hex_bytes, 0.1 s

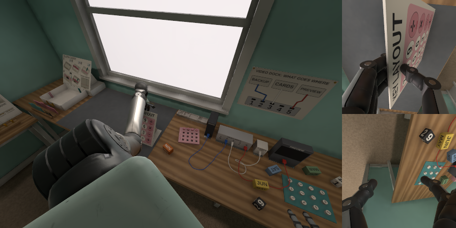R 461 654 9, 32 93 16, 16 -22 96, 85, tips 0 -52 145, 23 102 129, 0 50 147, -23 102 129. L -199 677 701, -11 99 11, -42 5 -91, 1, tips 0 11 145, 23 -6 146, 0 -7 147, -23 -9 147. Base. Head 50 44. Camera 1650, 0 70 72, 100 0 0

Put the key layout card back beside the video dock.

8008008008008008005368008008008008008008008008008008008007F58437E781780A7FDFFF800800800800800800800800800800800800800800800800800
